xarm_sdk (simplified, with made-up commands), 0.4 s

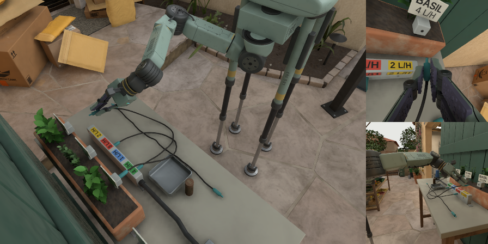R 818 -303 996, 58 -55 -60, -29 -83 48, 11. Base. Camera 1126 325 1709, -49 -38 -78, -61 79 0
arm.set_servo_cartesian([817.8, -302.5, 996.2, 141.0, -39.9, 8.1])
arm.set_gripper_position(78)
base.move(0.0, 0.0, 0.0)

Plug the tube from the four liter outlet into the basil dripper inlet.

arm.set_servo_cartesian([863.0, -317.8, 994.9, 139.7, -39.6, 20.1])
arm.set_gripper_position(0)
base.move(0.2, 0.0, 0.0)
